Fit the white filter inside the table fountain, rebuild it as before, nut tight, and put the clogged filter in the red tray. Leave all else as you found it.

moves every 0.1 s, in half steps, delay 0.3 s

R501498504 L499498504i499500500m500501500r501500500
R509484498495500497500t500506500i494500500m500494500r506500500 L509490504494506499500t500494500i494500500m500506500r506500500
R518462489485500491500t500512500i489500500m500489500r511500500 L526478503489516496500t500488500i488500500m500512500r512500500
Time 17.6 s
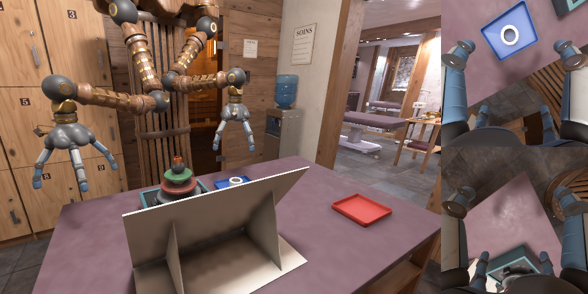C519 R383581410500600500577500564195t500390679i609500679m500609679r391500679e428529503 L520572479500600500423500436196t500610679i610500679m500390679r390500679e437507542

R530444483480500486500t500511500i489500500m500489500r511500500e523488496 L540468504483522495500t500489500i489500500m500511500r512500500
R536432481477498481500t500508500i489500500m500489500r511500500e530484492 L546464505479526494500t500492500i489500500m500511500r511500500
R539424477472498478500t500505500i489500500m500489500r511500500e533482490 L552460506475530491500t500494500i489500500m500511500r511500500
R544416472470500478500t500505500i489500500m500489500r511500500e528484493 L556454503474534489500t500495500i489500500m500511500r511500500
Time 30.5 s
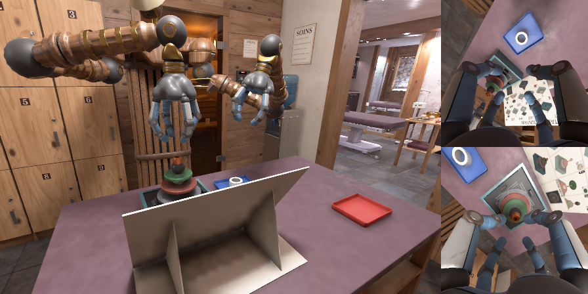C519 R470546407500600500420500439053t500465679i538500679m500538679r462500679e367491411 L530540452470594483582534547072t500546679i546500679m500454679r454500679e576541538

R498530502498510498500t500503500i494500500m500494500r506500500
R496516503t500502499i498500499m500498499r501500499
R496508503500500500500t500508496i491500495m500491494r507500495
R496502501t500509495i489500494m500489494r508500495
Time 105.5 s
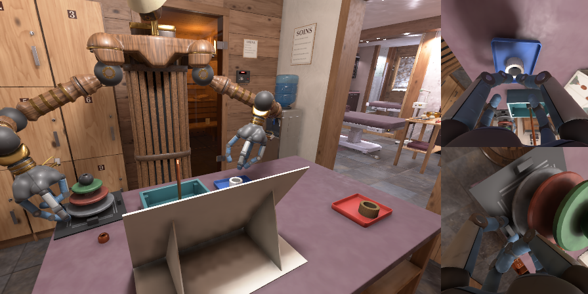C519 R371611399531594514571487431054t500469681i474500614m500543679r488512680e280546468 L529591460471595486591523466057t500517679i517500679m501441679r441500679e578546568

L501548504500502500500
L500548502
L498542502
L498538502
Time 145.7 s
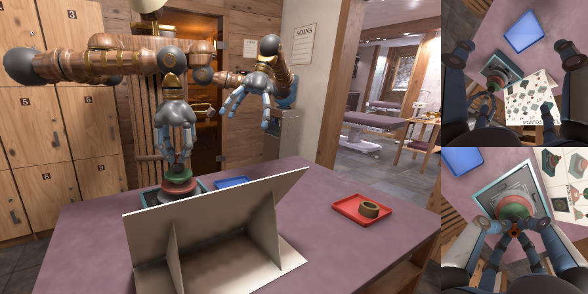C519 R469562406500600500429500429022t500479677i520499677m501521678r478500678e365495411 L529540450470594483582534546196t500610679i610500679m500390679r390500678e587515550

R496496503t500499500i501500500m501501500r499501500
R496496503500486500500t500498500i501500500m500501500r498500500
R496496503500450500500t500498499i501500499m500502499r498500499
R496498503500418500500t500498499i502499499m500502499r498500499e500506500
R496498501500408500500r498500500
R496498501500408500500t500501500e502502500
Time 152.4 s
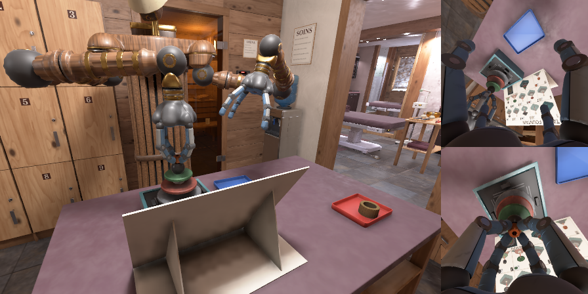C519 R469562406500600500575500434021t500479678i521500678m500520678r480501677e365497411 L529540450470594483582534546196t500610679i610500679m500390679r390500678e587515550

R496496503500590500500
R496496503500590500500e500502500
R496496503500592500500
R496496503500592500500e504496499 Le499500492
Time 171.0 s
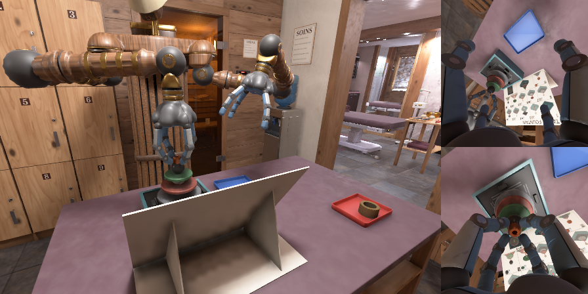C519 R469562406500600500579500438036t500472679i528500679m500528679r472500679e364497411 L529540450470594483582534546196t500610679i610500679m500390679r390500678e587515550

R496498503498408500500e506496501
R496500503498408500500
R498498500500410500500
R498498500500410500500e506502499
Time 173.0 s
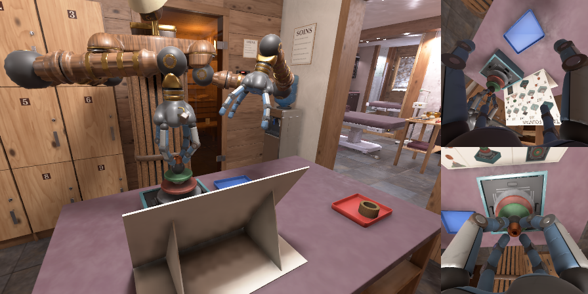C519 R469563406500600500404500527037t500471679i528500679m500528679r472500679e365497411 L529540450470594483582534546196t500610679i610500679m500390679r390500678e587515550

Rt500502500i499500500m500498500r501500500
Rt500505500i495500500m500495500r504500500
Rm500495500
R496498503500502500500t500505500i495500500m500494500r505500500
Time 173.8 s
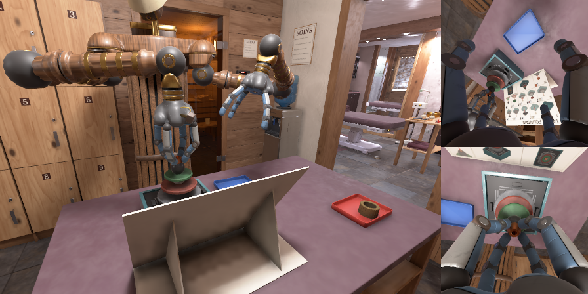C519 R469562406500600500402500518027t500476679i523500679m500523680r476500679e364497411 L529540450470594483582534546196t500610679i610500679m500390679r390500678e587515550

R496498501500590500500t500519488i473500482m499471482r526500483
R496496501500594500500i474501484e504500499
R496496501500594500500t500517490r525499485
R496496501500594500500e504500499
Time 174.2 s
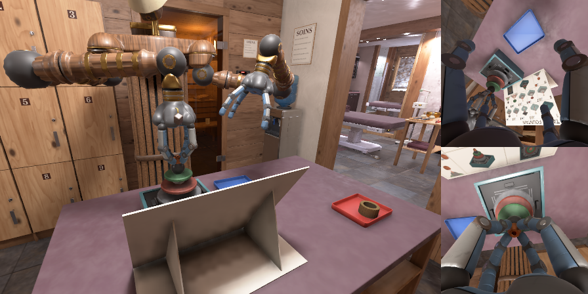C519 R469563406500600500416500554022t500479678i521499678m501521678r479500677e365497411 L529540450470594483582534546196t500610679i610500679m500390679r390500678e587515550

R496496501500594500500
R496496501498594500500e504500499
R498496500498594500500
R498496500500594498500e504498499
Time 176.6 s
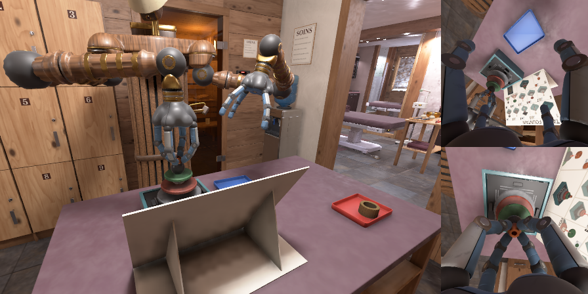C519 R469563406500600500476500403022t500479678i521499677m501520678r479500677e364497411 L528540450470594483582534546196t500610679i610500679m500390679r390500678e587515550

R496496501500592500500
R496496501500562500500i475507484m494474484r523494486
R496496501498524500500
Ri475509484m492474484r523492486
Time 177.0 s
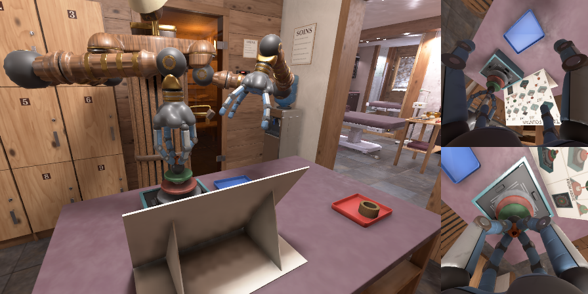C519 R469563406500600500418500443021t500479678i520498677m503520678r479502677e365497411 L529540450470594483582534546196t500610679i610500679m500390679r390500678e587515550

hold
Rt501515492i478507487m493477487r520493488
Rt500506497i490504495m497490495r509497496
Rt500499500i501500500m500501500r499500500
hold
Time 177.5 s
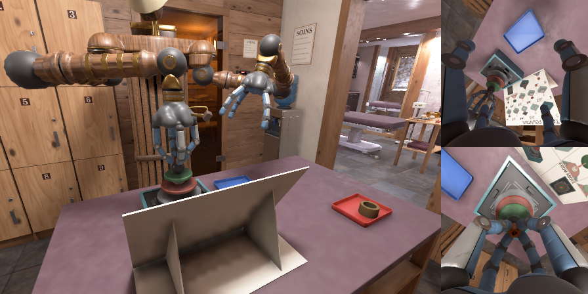C519 R469563406500600500409500460021t500479678i520497677m503520678r479502677e365497411 L529540450470594483582534546196t500610679i610500679m500390679r390500678e587515550

Rt500499499i501500499m500502499r499500499
R498498502t500499499i502500499m500502499r499500499
R498498502500498500500t500497499i504500500m500505500r496500500
R498488502t500489500i511502501m498512501r488499501
R496476503t500484501i516502501m497517501r483498501e502484500 Le499500494
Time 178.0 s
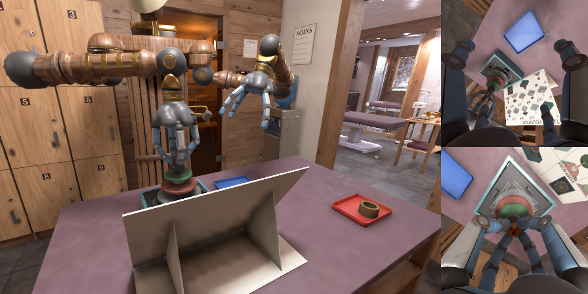C519 R469563406500600500408500460026t500476678i523497677m504522678r477502677e365497411 L528540450470594483582534546196t500610679i610500679m500390679r390500678e587515550

R493456505500498498500t500482501i519502501m497519501r481498501e498476500
R485438508500492498500t500483501i519501501m499519501r481499501e494470501
R462434518500472500500t500483501i519501501m499519501r481499501e474468502
R436440530502450502500t500483500i519500500m500519500r482500500
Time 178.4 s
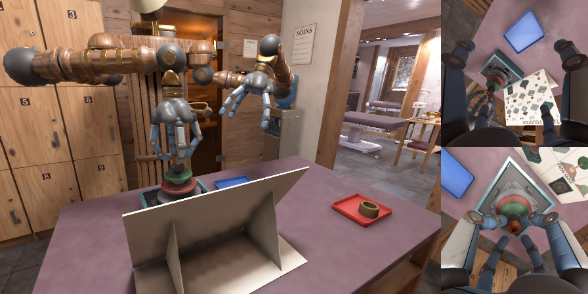C519 R469559406500600500409500459054t500462678i535499678m501536678r464501678e365495411 L529540450470594483582534546196t500610679i610500679m500390679r390500678e587515550

R415448537502432500500t500483500i519500500m500518500r482500500
R404460545500422500500t500483500i518500500m500518500r482500500e416498509
R400466547500418502500t500483500i518500500m500518500r482500500e416470517
R402466545503418504500t500483500i518500500m500518500r482500500e414456523
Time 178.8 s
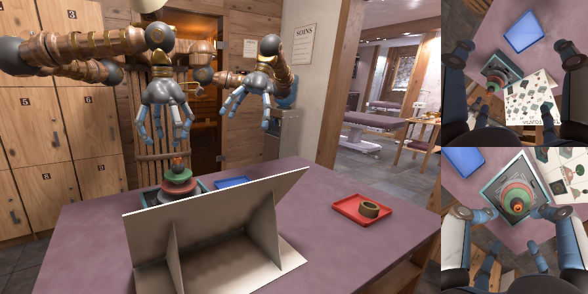C519 R462547410500600500419500441094t500443679i556500679m500556679r443500679e357489412 L529540450470594483582534546196t500610679i610500679m500390679r390500678e587515550

R411468542503428504500t500483500i518500500m500518500r482500500e424478522
R426472535502440502500t500483500i518500500m500518500r482500500e438498517
R445482526502456502500t500484499i518500499m500518499r482500499e456488517
R462488516502472502500t500486500i517500499m500517499r482500499e468468517
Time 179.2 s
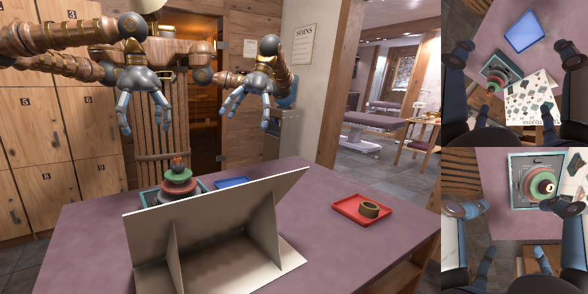C519 R438538420501600499476499403145t500417679i582500679m500582680r418500679e337483416 L528540450470594483582534546196t500610679i610500679m500390679r390500678e587515550

R481494509502486502500t500489500i513500499m500514499r487500499e485472510
R493498505t500491500i508500500m500508500r493500500
Rt500496499
hold
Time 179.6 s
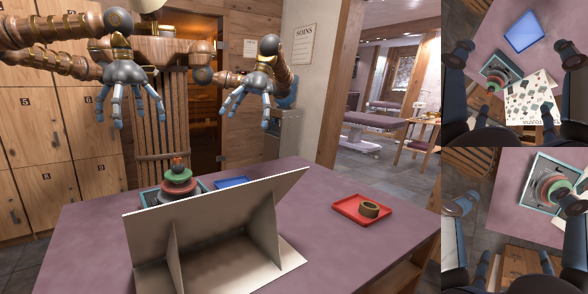C519 R428534425501600499505499400189t500396679i605500679m500605679r394500679e325479420 L528540450470594483582534546196t500610679i610500679m500390679r390500678e587515550

hold
hold
hold
hold
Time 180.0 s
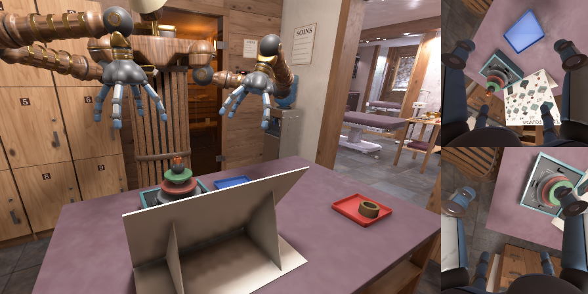C519 R427534425500600500506500400195t500391678i610500679m500610679r390500679e324477421 L529540450470594483582534546196t500610679i610500679m500390679r390500678e587515550

hold
hold
hold
hold
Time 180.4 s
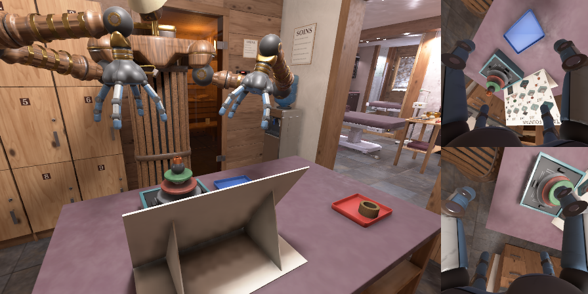C519 R427534425500600500506500400195t500391678i610500679m500610679r390500679e324477421 L528540450470594483582534546196t500610679i610500679m500390679r390500678e587515550

hold
hold
hold
hold
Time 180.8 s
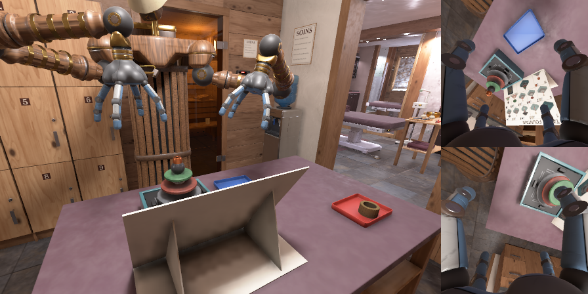C519 R427534425500600500506500400195t500391678i610500679m500610679r390500679e324477421 L528540450470594483582534546196t500610679i610500679m500390679r390500678e587515550

done
